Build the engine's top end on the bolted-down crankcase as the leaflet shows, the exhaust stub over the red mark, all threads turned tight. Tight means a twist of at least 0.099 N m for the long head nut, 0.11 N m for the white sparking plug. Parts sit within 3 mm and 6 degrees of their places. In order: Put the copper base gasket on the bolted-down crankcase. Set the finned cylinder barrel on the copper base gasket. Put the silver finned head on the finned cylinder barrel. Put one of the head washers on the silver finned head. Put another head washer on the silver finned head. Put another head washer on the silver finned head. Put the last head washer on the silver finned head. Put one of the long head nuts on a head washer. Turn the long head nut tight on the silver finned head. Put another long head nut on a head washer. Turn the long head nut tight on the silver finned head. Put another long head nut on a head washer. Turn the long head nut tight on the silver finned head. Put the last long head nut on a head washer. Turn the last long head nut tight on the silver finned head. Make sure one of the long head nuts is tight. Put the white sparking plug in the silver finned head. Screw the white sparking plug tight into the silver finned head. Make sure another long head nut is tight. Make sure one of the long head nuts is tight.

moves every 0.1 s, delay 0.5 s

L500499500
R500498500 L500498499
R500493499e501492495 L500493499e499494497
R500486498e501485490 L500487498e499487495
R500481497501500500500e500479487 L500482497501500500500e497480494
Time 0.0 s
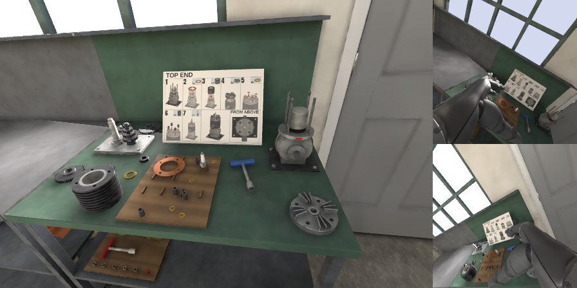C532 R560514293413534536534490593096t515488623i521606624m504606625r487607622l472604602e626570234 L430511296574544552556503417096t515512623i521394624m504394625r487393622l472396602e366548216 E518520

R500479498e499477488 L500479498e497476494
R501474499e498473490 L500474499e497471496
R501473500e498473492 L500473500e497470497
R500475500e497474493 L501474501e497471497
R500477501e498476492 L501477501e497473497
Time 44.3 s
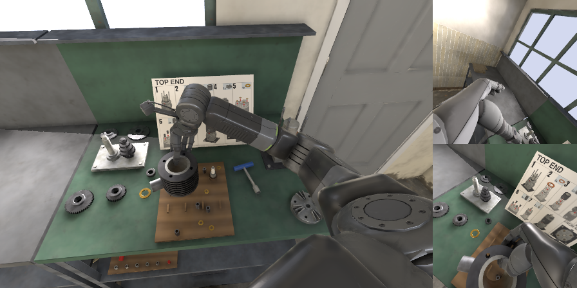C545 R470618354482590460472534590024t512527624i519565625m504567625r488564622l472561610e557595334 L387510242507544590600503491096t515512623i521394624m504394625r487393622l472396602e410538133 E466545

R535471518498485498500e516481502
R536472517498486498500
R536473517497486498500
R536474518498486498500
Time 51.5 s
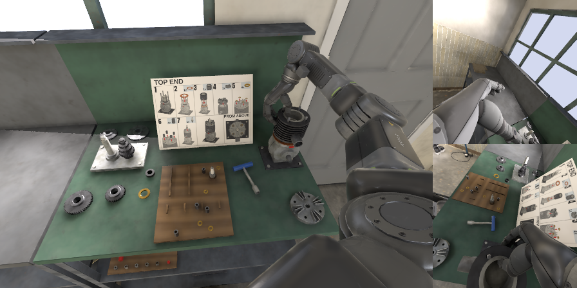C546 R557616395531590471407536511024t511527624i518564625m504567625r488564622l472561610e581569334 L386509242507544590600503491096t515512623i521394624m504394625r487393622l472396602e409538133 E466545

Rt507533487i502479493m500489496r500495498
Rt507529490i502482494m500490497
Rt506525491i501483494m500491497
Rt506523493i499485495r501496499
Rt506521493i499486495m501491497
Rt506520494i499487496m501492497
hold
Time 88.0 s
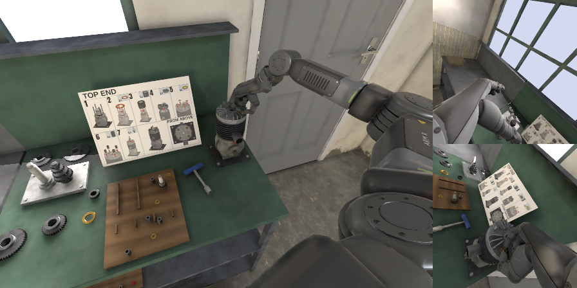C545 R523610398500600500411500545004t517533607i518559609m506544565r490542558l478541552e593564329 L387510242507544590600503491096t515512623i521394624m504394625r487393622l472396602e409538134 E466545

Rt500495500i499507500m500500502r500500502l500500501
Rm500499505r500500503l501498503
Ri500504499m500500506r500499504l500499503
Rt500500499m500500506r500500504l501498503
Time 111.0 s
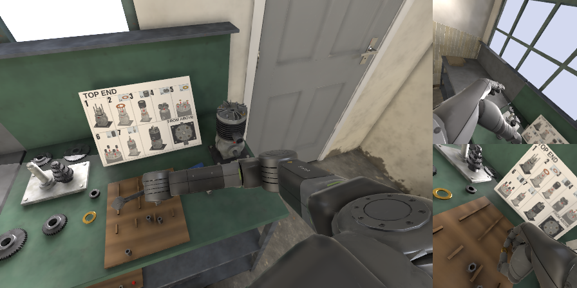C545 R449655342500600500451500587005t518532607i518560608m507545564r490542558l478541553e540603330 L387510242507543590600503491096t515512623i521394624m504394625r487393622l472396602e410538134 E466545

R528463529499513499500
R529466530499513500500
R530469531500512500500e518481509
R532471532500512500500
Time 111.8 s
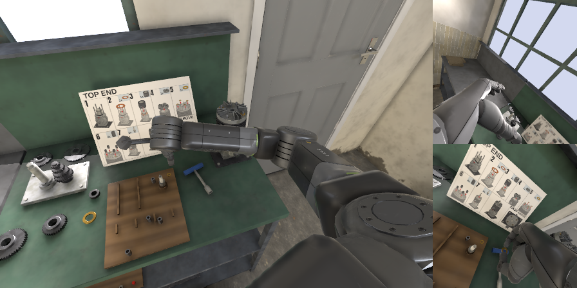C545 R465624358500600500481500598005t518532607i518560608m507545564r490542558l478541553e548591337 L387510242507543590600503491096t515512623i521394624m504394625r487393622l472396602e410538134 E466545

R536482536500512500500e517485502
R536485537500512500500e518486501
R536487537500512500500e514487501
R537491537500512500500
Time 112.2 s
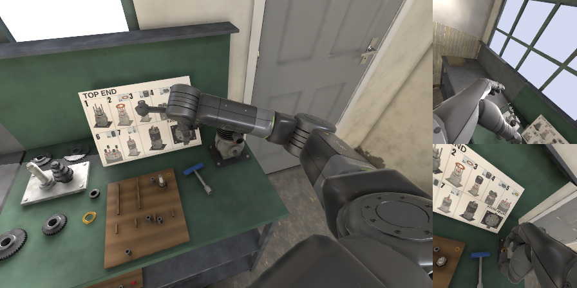C545 R480612373499600500500500600005t518532607i518560608m507545564r490542558l478541553e556584340 L387510242507543590600503491096t515512623i521394624m504394625r487393622l472396602e409538134 E466545

R538494538500512500500
R538500538501513499500
R537505538501513499500
R532509532500511500500
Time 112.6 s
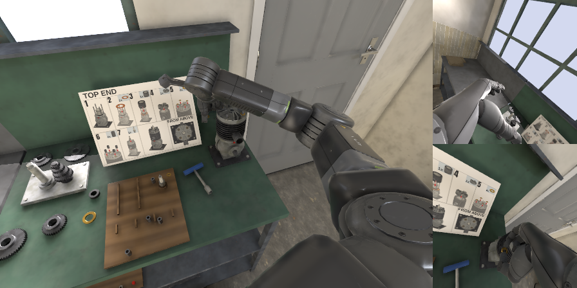C545 R494605388500600500518500598005t518532607i518560608m507545564r490542558l478541553e563578341 L387510242507544590600503491096t515512623i521394624m504394625r487393622l472396602e409538134 E466545

R524510525500508500500
R515509515501505500500
hold
hold
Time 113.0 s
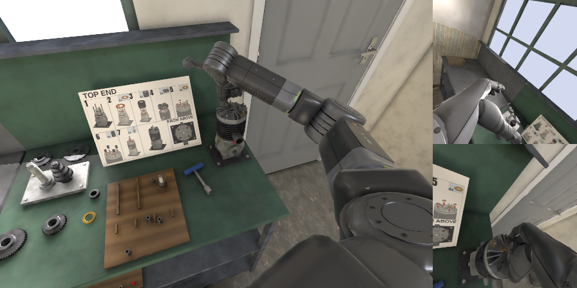C545 R510603403500600500535500594005t518532607i518560608m507545564r490542558l478541553e567575340 L387510242507544590600503491096t515512623i521394624m504394625r487393622l472396602e409538134 E466545

hold
hold
hold
R500500501
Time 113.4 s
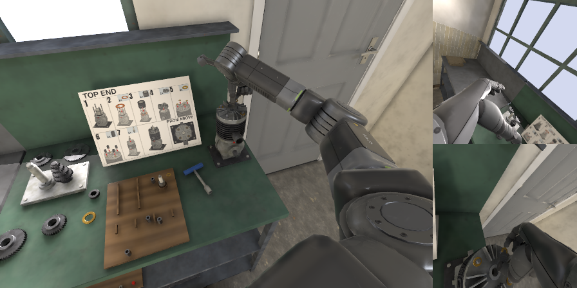C545 R519607412500600500545500589005t518532607i518560608m507545564r490542558l478541553e568575340 L387510242507544590600503491096t515512623i521394624m504394625r487393622l472396602e409538134 E466545

R500501501
R500503501
R499505500
R499505500
R500505500
hold
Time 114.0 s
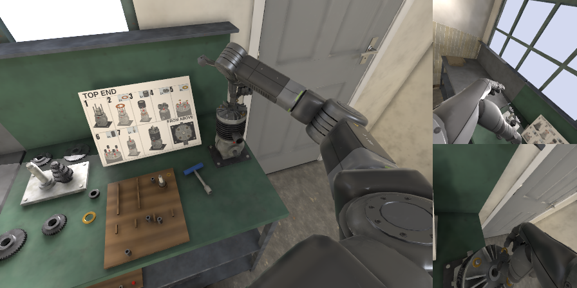C545 R519607412500600500545500589005t518532607i518560608m507545564r490542558l478541553e568575340 L387510242507544590600503491096t515512623i521394624m504394625r487393622l472396602e409538134 E466545

hold
hold
Rt500502499i501496498
Rt500501500i500499500
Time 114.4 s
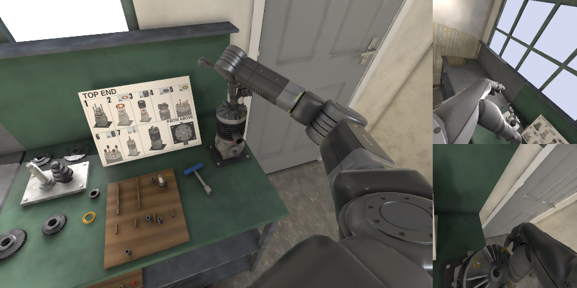C545 R519609412500600500545500589005t518532607i518560608m507545564r490542558l478541553e568576340 L387510242507544590600503491096t515512623i521394624m504394625r487393622l472396602e409538134 E466545

Rt500499500i500501500
Rt500498500i500502500
Rt500497500i500503500
Rt500494500i499507500m500499504r500499502l500500502
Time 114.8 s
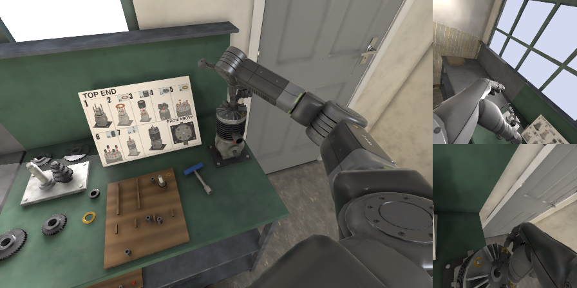C545 R519609412500600500545500589005t518532607i518560608m507545564r490542558l478541553e568576340 L387510242507544590600503491096t515512623i521394624m504394625r487393622l472396602e409538134 E466545

Rt500496500m500499507r501497503l500500503
Rm500499507r500499506l500499503
R499497501m500500505l500500503
R499484501l500500502
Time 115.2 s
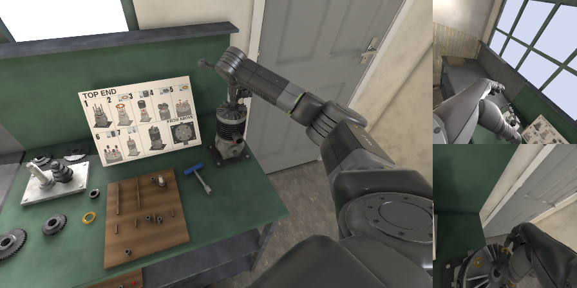C545 R519609412500600500545500589006t518531607i518560608m507545564r490542558l478541553e568576340 L387510242507544590600503491096t515512623i521394624m504394625r487393622l472396602e409538134 E466545

R500474500m500500502r500500502l500500502e498487505
R500479500r500500502
R500492500499500499500
hold
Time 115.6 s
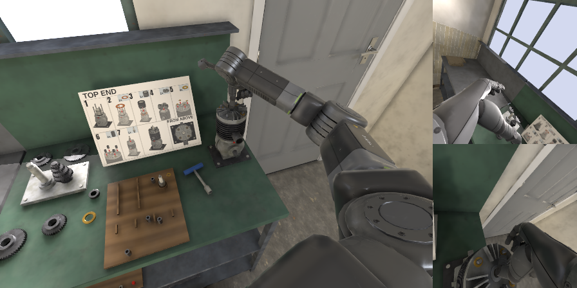C545 R519609412500600500545500589014t517527606i517567608m507544571r490539561l478541555e568576340 L387510242507544590600503491096t515512623i521394624m504394625r487393622l472396602e409538134 E466545

Rl501499501
hold
R492498495500498500500
R480495487500493500500
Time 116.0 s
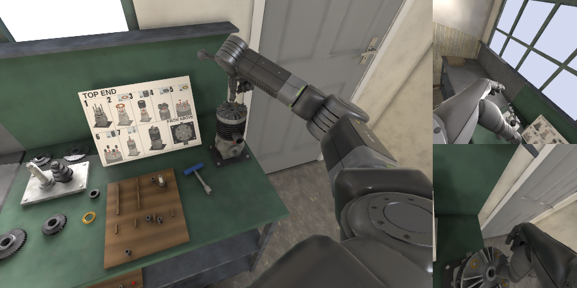C545 R519602412500600501545500589014t518527607i517567608m507543574r490540565l478540558e568572341 L387510242507544590600503491096t515512623i521394624m504394625r487393622l472396602e409538134 E466545

R467496479500489500500
R459499474500486500500
R455506473500485500500
R455513473500484500500e488509500
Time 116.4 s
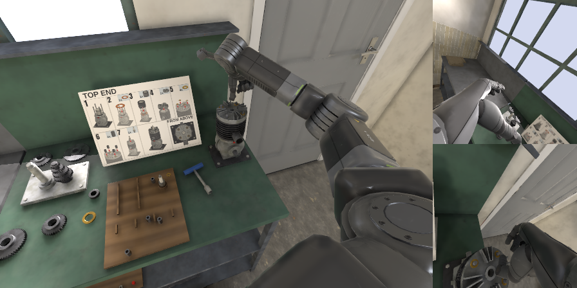C545 R519602412500600500545500589014t518526607i517567608m507543574r490540566l478540559e567572341 L387510242507544590600503491096t515512623i521394624m504394625r487393622l472396602e409538134 E466545

R457520473500484500500e488509500
R459524474500484501500
R461529476499484501500
R464532478499485500500
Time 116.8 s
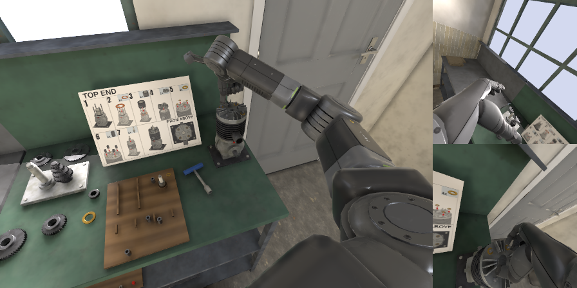C545 R507601404500600500532500595014t518526607i517567608m507543574r490540566l479539559e564574341 L387510242507544590600503491096t515512623i521394624m504394625r487393622l472396602e409538134 E466545

R466535479500485500500
R468538479500485501500
R470540480500484501500
R472541482500484501500
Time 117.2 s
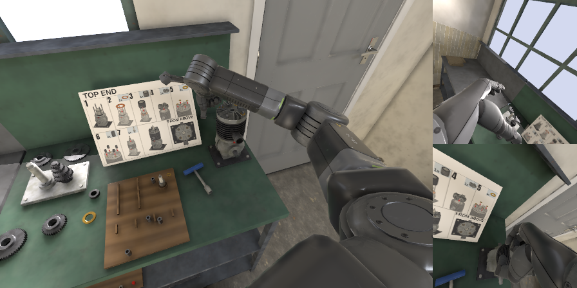C545 R489608393500600501510499600014t518526607i517567608m507543574r490540566l479539559e559578341 L387510242507544590600503491096t515512623i521394624m504394625r487393622l472396602e409538134 E466545

R473543483500485501500e490515493
R474545484500485500500
R476546485500484500500
R477547486500484501500
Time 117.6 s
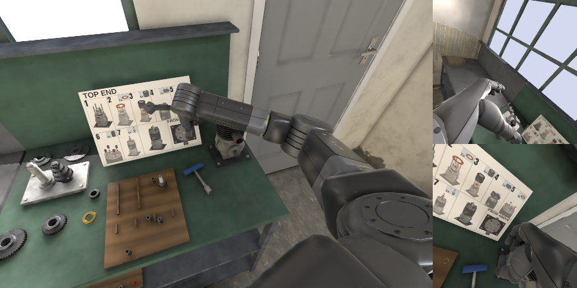C545 R476621385501600500490500600014t518526607i517567608m507543574r490540566l479539559e554586339 L387510242507544590600503491096t515512623i521394624m504394625r487393622l472396602e409538134 E466545

R482541488500487501500
R487532492500490501500
R492519496501494501500
R497509498
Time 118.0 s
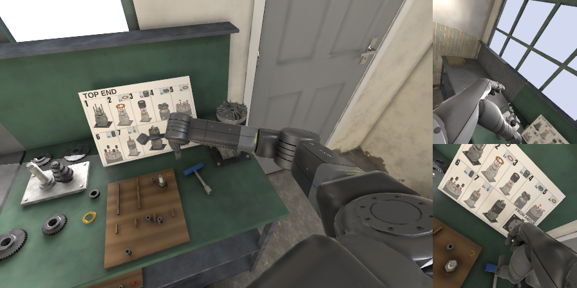C545 R463641376500600500466500594014t518526607i517567608m507543574r490540566l479539559e549592336 L387510242507544590600503491096t515512623i521394624m504394625r487393622l472396602e409538134 E466545

R500502500500499500500
hold
hold
R501499501
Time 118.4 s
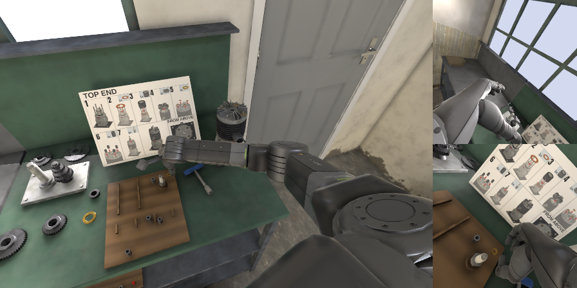C545 R455657371500600500448500586014t518526607i517567608m507543574r490540566l479539559e545599333 L387510242507544590600503491096t515512623i521394624m504394625r487393622l472396602e410538134 E466545

hold
R501499501
R502499501
hold
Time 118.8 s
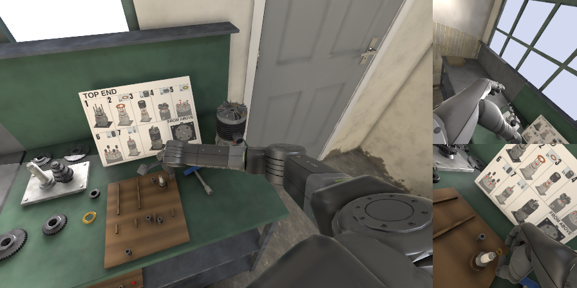C545 R454660371500600500446500584014t518526607i517567608m507543574r490540566l479539559e544600332 L387510242507544590600503491096t515512623i521394624m504394625r487393622l472396602e410538134 E466545

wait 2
R500500501
R499502501
R499504501
R499505501
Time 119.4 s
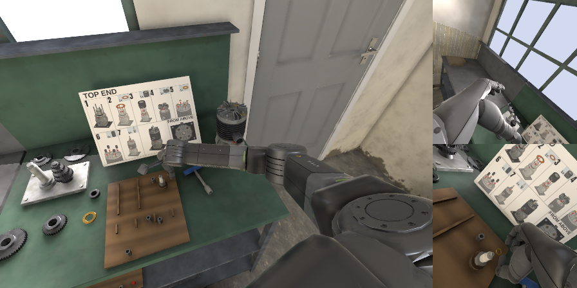C545 R454660371500600500446500584014t518526607i517567608m507543574r490540566l479539559e544600332 L387510242507544590600503491096t515512623i521394624m504394625r487393622l472396602e410538134 E466545

R499505501
R500505501
R501505501
R501505501
R500505501
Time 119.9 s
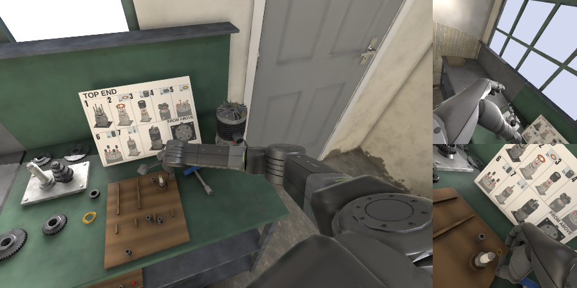C545 R454660371500600500446500584014t518526607i517567608m507543574r490540566l479539559e544600332 L387510242507544590600503491096t515512623i521394624m504394625r487393622l472396602e410538134 E466545

R500505501
R500505500e499499501
R501505500
R501504501
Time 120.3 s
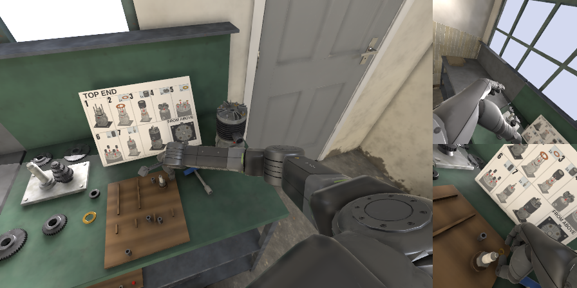C545 R454663371500600500446500584014t518526607i517567608m507543574r490540566l479539559e543601331 L387510242507544590600503491096t515512623i521394624m504394625r487393622l472396602e410538134 E466545

R501505501
R500505501
R501500501
R501499500
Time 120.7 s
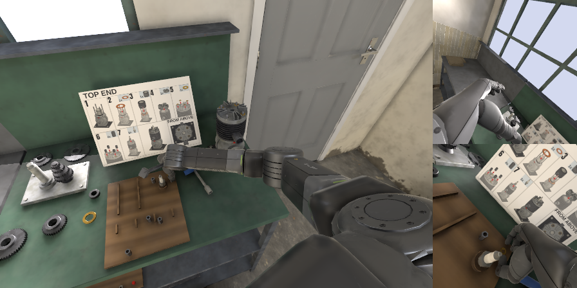C545 R453665371500600500446500584014t518526607i517567608m507543574r490540566l479539559e543601331 L387510242507544590600503491096t515512623i521394624m504394625r487393622l472396602e410538134 E466545

hold
hold
hold
hold
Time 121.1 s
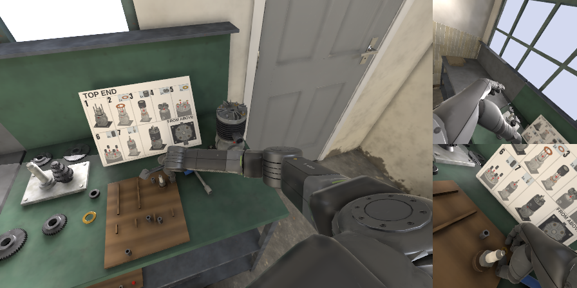C545 R453666371500600500446499584014t518526606i517567607m507543574r490540566l479539559e542601331 L387510242507543590600503491096t515512623i521394624m504394625r487393622l472396602e409538134 E466545

hold
R500501501
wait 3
Rt500505500i500495500
hold
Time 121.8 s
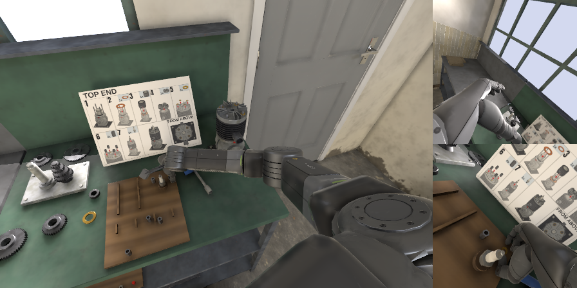C545 R454666371500600500446500584014t518526607i517567608m507543574r490540566l479539559e542601331 L387510242507543590600503491096t515512623i521394624m504394625r487393622l472396602e409538134 E466545

Ri501495500
Ri501495500
Rt500502500
Rt500502500i500495501
Rt500503500i500496501
Rt500500499i500499499
Rt501503497i501497497m500500497r500500497l500500498
